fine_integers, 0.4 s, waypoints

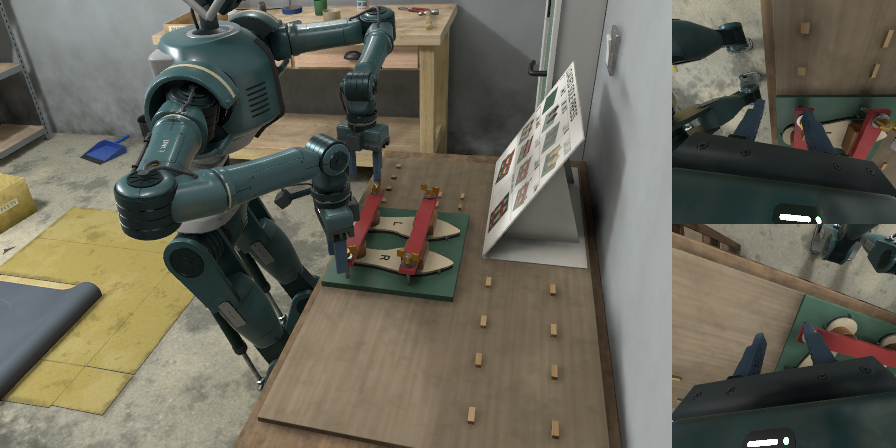R 325 -334 106, 1 0 -100, -39 92 -1, 52. L 338 1 106, 0 -1 -100, 93 -36 0, 52. Base. Camera 507 -1203 730, -17 83 -53, 99 15 -8
32468,-33385,10552,-6246,30699,-52,5230,33824,56,10579,25869,17689,-60,5250,0,0,0

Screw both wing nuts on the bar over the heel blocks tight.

34711,-29832,10525,-6299,30758,-27,5255,35258,-3886,10556,25867,17732,-26,5263,8,-1,-3
